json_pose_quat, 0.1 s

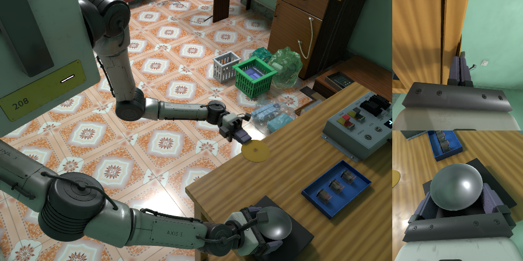R 639 206 63, 39 81 -44, 90 -43 0, 89. L 391 469 3, 98 -20 0, 0 0 100, 1. Base. Camera 742 -179 849, -45 49 -74, 74 67 0
{"right": {"position": [0.639, 0.206, 0.063], "rotation": [0.281, -0.717, -0.451, -0.450], "gripper": 0.089}, "left": {"position": [0.391, 0.469, 0.003], "rotation": [0.548, 0.548, 0.446, 0.448], "gripper": 0.001}, "base": [0.000, 0.000, 0.000]}

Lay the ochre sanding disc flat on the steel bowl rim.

{"right": {"gripper": 0.087}, "left": {"position": [0.392, 0.468, 0.010], "rotation": [0.548, 0.549, 0.446, 0.447], "gripper": 0.000}}
